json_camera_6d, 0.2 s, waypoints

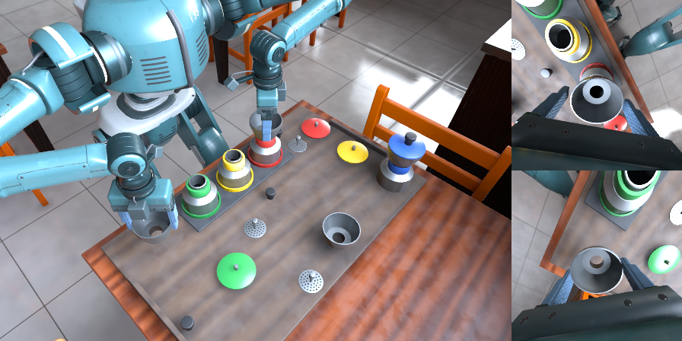R -218 110 801, 0 65 76, 100 -1 0, 82. L 25 -124 965, 0 65 76, -1 -76 65, 97. Base. Camera 793, 0 -65 -76
{"right": {"position": [-0.218, 0.110, 0.801], "rotation": [-0.006, -0.757, 0.654, 1.000, -0.006, 0.002], "gripper": 0.082}, "left": {"position": [0.025, -0.124, 0.965], "rotation": [-1.000, 0.007, -0.006, -0.010, -0.760, 0.649], "gripper": 0.097}, "base": [0.000, 0.000, 0.000]}

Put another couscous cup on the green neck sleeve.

{"right": {"position": [-0.196, 0.068, 0.801], "rotation": [-0.018, -0.759, 0.651, 1.000, -0.016, 0.009], "gripper": 0.072}, "left": {"position": [0.025, -0.129, 0.961], "rotation": [-1.000, 0.011, -0.004, -0.011, -0.758, 0.652], "gripper": 0.097}, "base": [0.000, 0.000, 0.001]}
